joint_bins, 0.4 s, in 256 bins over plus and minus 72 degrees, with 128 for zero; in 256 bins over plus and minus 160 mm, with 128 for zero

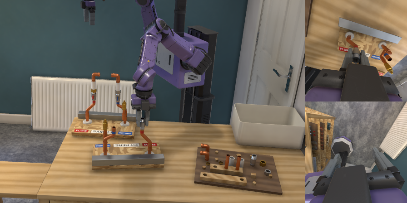R joints 163 -16 -48 88 60 -112 -7, 418 -412 422, 0 0 -100, 0 -100 0, 94. L joints 130 -10 -52 90 70 -80 40, 490 472 183, 1 0 -100, 97 -26 1, 23. Torso joints 691. Base. Camera 1100 1671 878, -44 -80 -41, -89 46 4

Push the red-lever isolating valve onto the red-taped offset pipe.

128 128 128 128 128 128 127 255 129 126 126 128 129 125 129 0 128 128 128 128
